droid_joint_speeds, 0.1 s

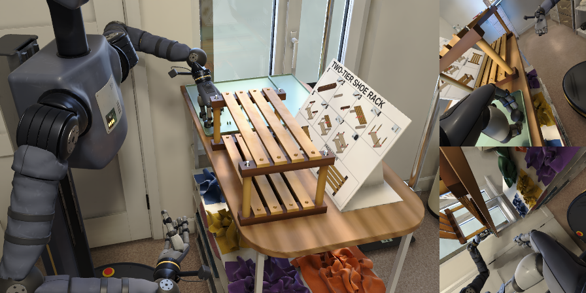R joints -14 32 -14 99 120 -78 54, 290 -99 -2, -30 77 56, 24 63 -74, 96, tips 15 -12 123, 21 106 124, 4 106 125, -13 107 122, -28 104 102. L joints 110 113 -125 125 101 -54 -49, 313 379 26, -1 0 -100, -60 80 0, 26, tips 16 -26 124, 23 -67 125, 6 -66 125, -10 -40 66, -21 -39 59. Torso joints 686. Base. Camera 524 -968 806, -10 83 -55, 99 12 -1

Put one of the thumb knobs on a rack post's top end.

[0.00, 0.00, 0.00, 0.00, 0.00, 0.00, 0.00, 0.00, 0.000, 0.000, 0.000, 0.000, 0.000, 0.000, 0.000, 0.000, 0.000, 0.000, 0.000, 0.000, 0.000, 0.000, 0.000, 0.00, 0.00, 0.00, 0.00, 0.00, 0.00, 0.00, 0.79, 0.000, 0.000, 0.000, 0.000, 0.011, 0.000, 0.000, 0.011, 0.000, 0.000, 0.000, 0.000, 0.000, 0.000, 0.000, 0.000, 0.000, 0.000, 0.00]
